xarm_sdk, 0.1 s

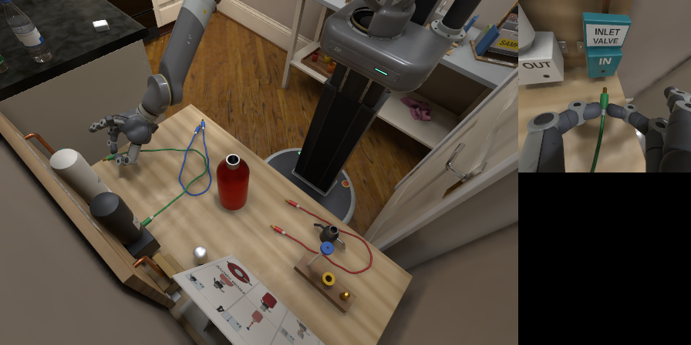R 682 -431 70, 67 -28 -69, -28 -95 11, 7, tips 0 -17 158, 30 106 170, 0 13 161, -30 106 170. Camera 816 195 792, -46 -29 -84, -63 77 8
arm.set_servo_cartesian([681.9, -431.0, 69.5, 170.7, -45.8, -9.9])
arm.set_gripper_position(38)
arm.move_thumb(0.0, -17.1, 158.5)
arm.move_index(30.3, 106.0, 170.4)
arm.move_middle(0.0, 13.0, 160.7)
arm.move_ring(-30.3, 105.7, 170.4)

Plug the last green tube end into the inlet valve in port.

arm.set_servo_cartesian([683.0, -440.7, 74.2, 176.4, -45.2, -5.0])
arm.set_gripper_position(0)
arm.move_thumb(0.0, -2.1, 148.5)
arm.move_index(30.3, 103.8, 171.2)
arm.move_middle(0.0, -11.0, 144.7)
arm.move_ring(-30.3, 103.9, 171.1)
